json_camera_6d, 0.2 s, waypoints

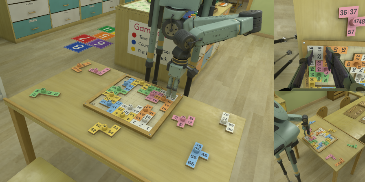R 167 0 994, -8 82 57, -50 46 -74, 40. Base. Camera 603, 8 -82 -56
{"arm": {"position": [0.167, 0.000, 0.994], "rotation": [0.862, 0.342, -0.373, -0.500, 0.458, -0.735], "gripper": 0.040}, "base": [0.000, 0.000, 0.000]}

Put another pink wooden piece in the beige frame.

{"arm": {"position": [0.178, 0.030, 0.952], "rotation": [0.875, 0.328, -0.355, -0.477, 0.464, -0.747], "gripper": 0.040}, "base": [0.000, 0.000, 0.000]}
